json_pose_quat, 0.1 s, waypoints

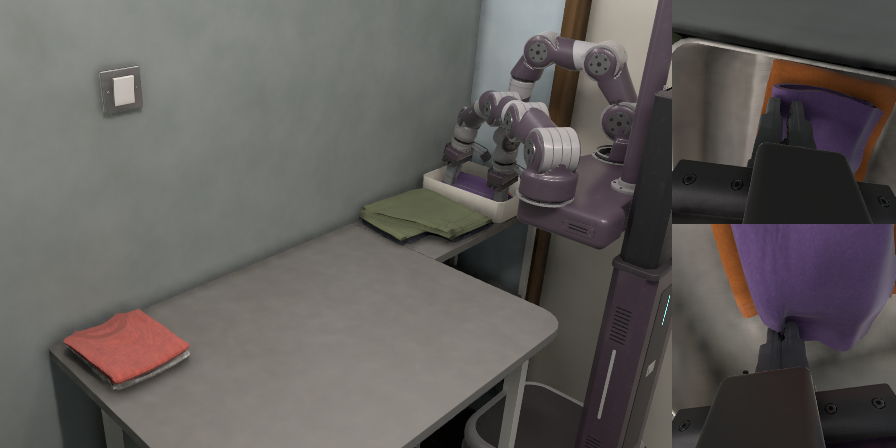R 375 -166 804, 4 -12 -99, -2 -99 12, 4. L 569 -170 829, 25 -3 -97, -1 -100 3, 9. Base. Camera -638 1609 1667, 63 -65 -43, -71 -70 2
{"right": {"position": [0.375, -0.166, 0.804], "rotation": [0.061, 0.998, -0.009, 0.019], "gripper": 0.004}, "left": {"position": [0.569, -0.170, 0.829], "rotation": [0.015, 0.992, -0.004, 0.125], "gripper": 0.009}, "base": [0.000, 0.000, 0.000]}

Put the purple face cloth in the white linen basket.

{"right": {"position": [0.376, -0.166, 0.804], "rotation": [0.060, 0.998, -0.009, 0.023]}, "left": {"position": [0.569, -0.172, 0.829], "rotation": [0.016, 0.992, -0.004, 0.121], "gripper": 0.002}, "base": [0.001, 0.000, 0.000]}
